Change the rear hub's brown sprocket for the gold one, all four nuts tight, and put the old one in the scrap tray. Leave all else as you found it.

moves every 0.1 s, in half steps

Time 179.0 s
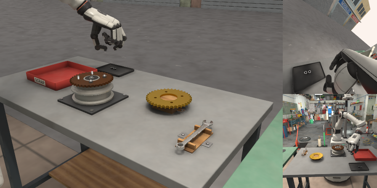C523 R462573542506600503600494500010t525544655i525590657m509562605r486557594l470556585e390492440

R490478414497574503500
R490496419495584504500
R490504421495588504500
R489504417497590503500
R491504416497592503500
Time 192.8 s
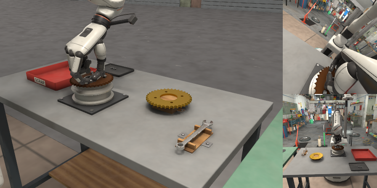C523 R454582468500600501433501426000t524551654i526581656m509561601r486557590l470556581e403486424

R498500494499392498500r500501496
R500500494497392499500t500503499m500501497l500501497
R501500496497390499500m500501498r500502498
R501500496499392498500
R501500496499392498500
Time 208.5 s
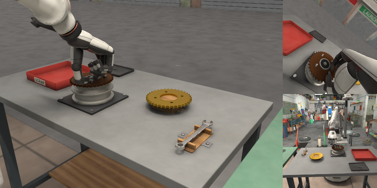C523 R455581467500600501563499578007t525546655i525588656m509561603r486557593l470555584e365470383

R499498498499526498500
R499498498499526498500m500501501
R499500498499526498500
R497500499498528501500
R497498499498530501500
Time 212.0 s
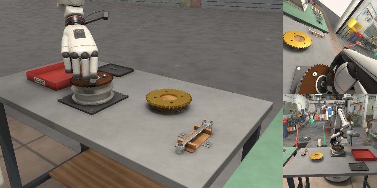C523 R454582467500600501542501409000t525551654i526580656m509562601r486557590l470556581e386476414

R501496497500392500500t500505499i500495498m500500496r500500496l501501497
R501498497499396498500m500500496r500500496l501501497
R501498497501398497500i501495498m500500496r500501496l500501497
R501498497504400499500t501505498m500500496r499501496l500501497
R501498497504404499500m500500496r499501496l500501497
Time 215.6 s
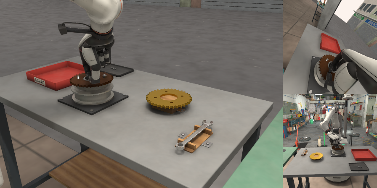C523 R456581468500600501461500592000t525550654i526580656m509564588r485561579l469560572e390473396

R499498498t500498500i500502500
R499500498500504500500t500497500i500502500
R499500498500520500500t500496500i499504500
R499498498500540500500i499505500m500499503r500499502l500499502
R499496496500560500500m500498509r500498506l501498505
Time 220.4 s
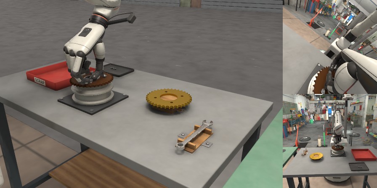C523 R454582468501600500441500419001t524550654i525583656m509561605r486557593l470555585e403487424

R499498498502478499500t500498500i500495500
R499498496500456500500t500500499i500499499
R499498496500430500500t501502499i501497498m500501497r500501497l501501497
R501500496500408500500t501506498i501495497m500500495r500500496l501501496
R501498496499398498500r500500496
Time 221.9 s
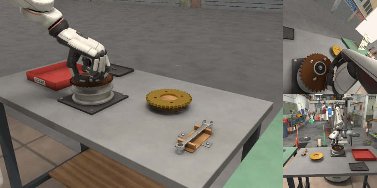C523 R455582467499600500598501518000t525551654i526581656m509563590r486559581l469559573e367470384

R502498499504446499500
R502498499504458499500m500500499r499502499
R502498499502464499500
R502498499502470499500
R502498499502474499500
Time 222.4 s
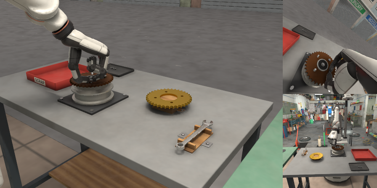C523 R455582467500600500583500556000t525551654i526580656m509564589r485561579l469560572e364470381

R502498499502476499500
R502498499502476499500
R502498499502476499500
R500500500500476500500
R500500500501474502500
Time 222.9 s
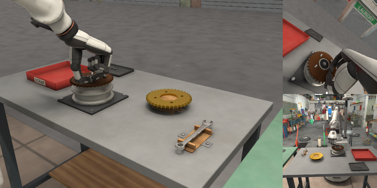C523 R455581467501600500568499573000t525551654i526580656m509564589r485561579l469560572e364470382

R502500499501472502500
R500500500501468502500
R500500500500466500500
R500500500500460500500
R500498500503454501500
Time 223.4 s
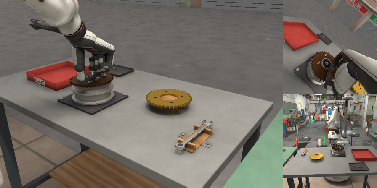C523 R456581468501600500542500591000t525551654i526580656m509564589r485561579l469560572e369470385

R501500502501446502500
R501500502501440502500
R501500502501430502500t500506498i500496499
R500500500499426503500
R500500500499434503500
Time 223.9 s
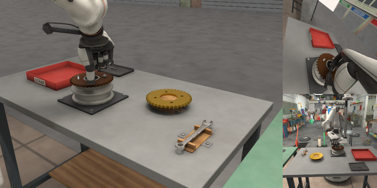C523 R456581468502600501490499599000t525551654i526580656m509564589r485561579l469560572e383471393

R500500500499452504500
R500500500499474504500
hold
hold
R499498498t500505498i501497499
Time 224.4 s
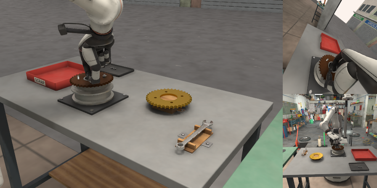C523 R455581468500600502461499592000t525551654i526580656m509564589r485561579l469560572e390473396

Rt500502499i500499499
Rt500499500i500501500
R499498498498502501500t500498500i500501500
Rt500497500i500502500
R499500498498504501500t500497500i500503500
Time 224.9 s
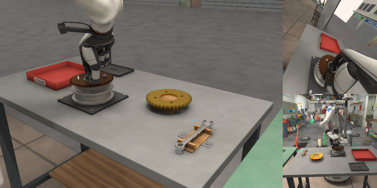C523 R456581468500600501462499592002t525549655i526582657m509564589r485561579l469560572e390473396

R499500498500520500500t500495500i499506500m500499503r500499502l500499502
R499498498500540500500t500497500m500499508r500500505l500500504
R499498496502562499500m500497510r500498505l500498505
R498498494501578497500m499498510r500497509l501497508
R498498494501578497500m499500508l501498505
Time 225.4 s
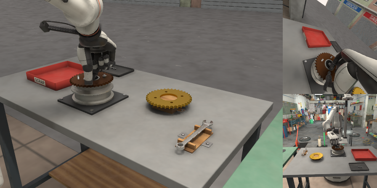C523 R456581468499600501513499599007t525545655i525587657m509560600r486558588l469557580e379471391

R499496496501572497500r500501505l501500504
R499498496501558496500m500501503r500500503l501500502
R497498497501550496500m500501502r500500503
R497498497501542497500l500499502
R499498498501536497500r500499502l500499502
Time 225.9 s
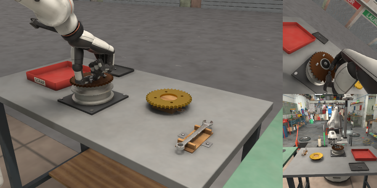C523 R456581467500600502559498581008t525545655i525588657m509562604r486558593l469556583e366470384

R499498498499530498500t499500500m500500501
R497498499499528498500l501499501
R499498498499526498500
R499500498499524498500l501500500
R499500498499524498500
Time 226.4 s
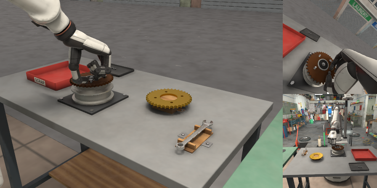C523 R455581467501600502578498563008t524545655i525588657m509562605r486557594l470555585e363470381

R497498499499526498500
R498498501499530498500
R500500500497532499500
R499502498498536501500
R499500498500542500500
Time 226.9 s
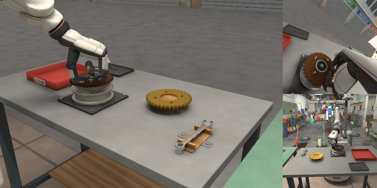C523 R455581467501600502593498536008t524545655i525588657m509562605r486557594l470555585e364470380

R499498498499552498500
R499498498497566499500
R497500499497576499500
R498502501497584499500
R496504499498594501500
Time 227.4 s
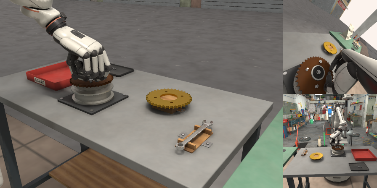C523 R455581467504600502597497477008t524545655i525588657m509562605r486557594l470555585e371470390

R496504499496600501500
R496502501496602501500
R497504503497602503500
R496504501497604503500
R496504501498604505500
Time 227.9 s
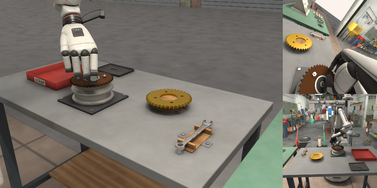C523 R454581467504600498536497407008t524545655i525588657m509562605r486557594l470555585e387477416

R496504501498606505500
R496504501498606505500
R499504503499596504500
R499502503501576504500
R498500501501550504500
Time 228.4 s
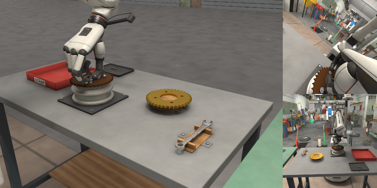C523 R454582468499600495446495416008t524545655i525588657m509562605r486557594l470555585e403488427

R497498499501524504500
hold
R497500499
R497500499503500501500
hold
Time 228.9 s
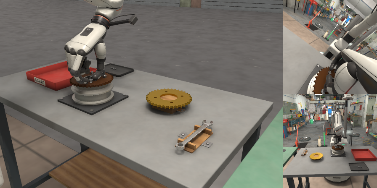C523 R453582468498600496440495420008t524545655i525588657m509562605r486557594l470555585e405489427

R499498498
Rt500504500i500495500
Rt500505500
R499498498500498500500i500495500
Rt500503500i501494500
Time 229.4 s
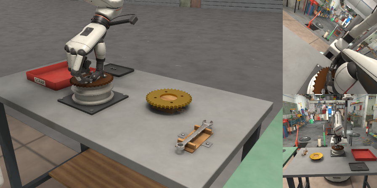C523 R453582468497600496441495419001t524550655i525583657m509562605r486557594l470555585e405489426

Rt500502500i501494500
Rt500499500i500498499
R499500498500498500500t500500499i500498498m500500499r500500499l500500499
Rt501503498i501496497m500500496r500500496l500500496
R499498498500490500500m500500495l501501496
R499498498500474500500t501504499i501495498m500500495r500500496l501501496
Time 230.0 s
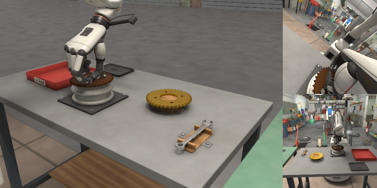C523 R453582468498600496444495417000t525551654i526581657m509562602r486557591l470556581e405489427

R499498496500450500500m500500495r500500496l501501496
R501498496500420500500t500503499m500500496r500500496
R500498494499400498500m500500496r500501496l501501497
R501498496499394498500m500500496r500501496l500501497
R501498496499394498500m500500496r500501496l500501497
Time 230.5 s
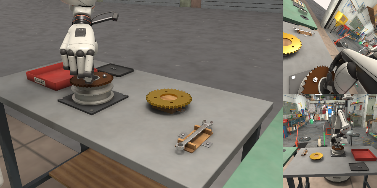C523 R453582467501600496506495400000t524551654i526580657m509562596r486557586l470557577e391481421

R502498495499392498500m500500496r500501496l500501497
R502498495501394497500
R503498497502394499500m500501497r500502498l500501498
R503498497502398499500
R503498497501406497500
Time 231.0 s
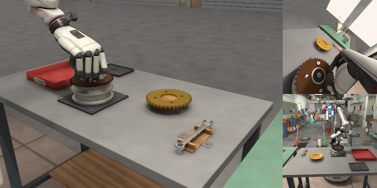C523 R454582467504600498592496461000t524550654i526580656m509563590r486559581l469559573e375471396

R501498497501410497500m500501499r499502498
R501498497502414499500
R501498497504422499500
R502498499504438499500
R502498499504452499500
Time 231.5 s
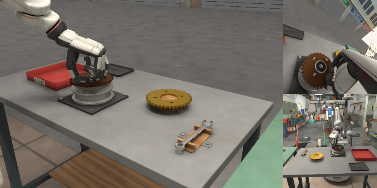C523 R455581467505600501593495535000t524551654i526580657m509564589r486561579l469559572e364470380

R501498497504464499500
R501498497502472499500
R502500499503476501500
R502500499503478501500
R502498499502480499500
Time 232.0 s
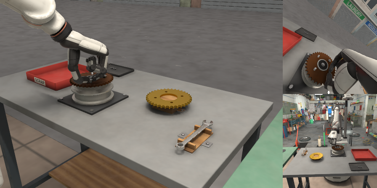C523 R455581467504600504580494560000t524551654i526580657m509564589r486561579l469559572e362470379

R502498499500480500500
R502500499500480500500
R500500500500480500500
R500500500502478499500
R500500500501476502500
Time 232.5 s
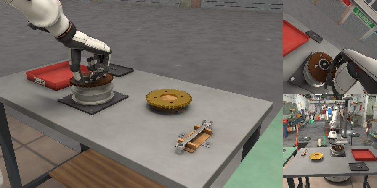C523 R456581467505600504568494573000t525551654i526580657m509564589r486561579l469559572e363470381

R500500500501474502500t501504498
R500500500501470502500
R500500500501464502500
R500500500503456501500
R501500502502448499500
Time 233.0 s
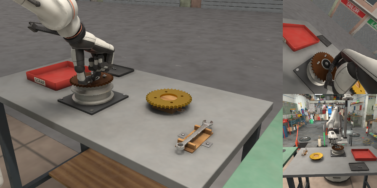C523 R456581468503600505544494590000t525551654i526580657m509564589r486561579l469559572e368470385

R501500502500440500500
R501500502499428503500
R501500502499418503500
R501500502499410503500
R498500501499410504500
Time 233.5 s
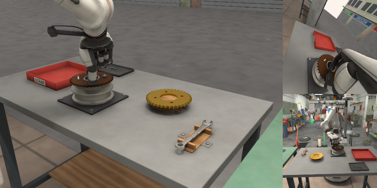C523 R456581469501600506470495595000t525551654i526580656m509564589r486561579l469559572e387472394

R498502501498426505500
R500502500497446503500
R499500498497470503500t500504499m500500502r500500501l501500501
R499496498497486503500
R499494498499490503500i500497499m500499503r500499502l501499502
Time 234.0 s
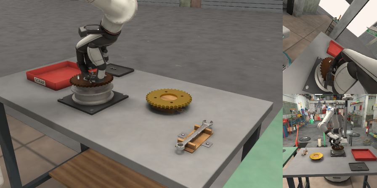C523 R455581469497600505432495573000t525551654i526579656m509564590r486561580l469559573e400477401

R499492496498490501500
R499492496498492501500
R497488499498492501500t500504498i501496498m500501499r500501499
R497484499498492501500l500501499
R497478499500490500500m500501498r500501498
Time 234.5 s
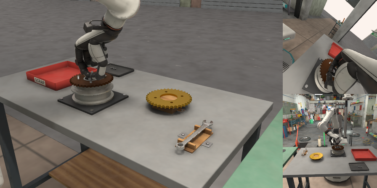C523 R455578469497600504426495567000t525552654i526579657m509564591r486560581l469558574e401478402

R499472498500490500500l500501499
R499472498500492500500
R500482500
hold
hold
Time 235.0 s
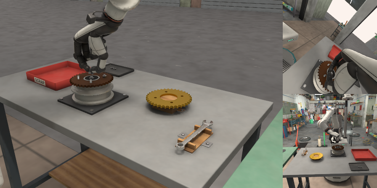C523 R455573469497600504422495563000t525552654i526579657m509564590r486561580l469559573e401478403

hold
R501498521498518501500
R506498547500538500500
R512498568500554500500
R513498578502562499500
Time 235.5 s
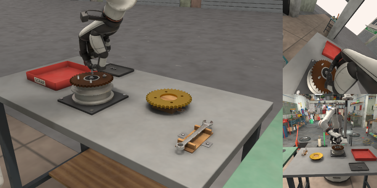C523 R457573478496600503440495580000t525552654i526579657m509564590r486561580l469559573e399477403

R514496584503566497500
R514496580503566497500
R513494576505562496500
R513496572504558494500
R511496566504554494500
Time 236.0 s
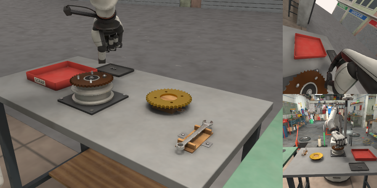C523 R461573500498600504495496600000t525552654i526579657m509564590r486561580l469559573e393475404

R509496560504550494500
R509496554504544494500
R507496549503538497500
R507496542503534497500
R506496540502532495500
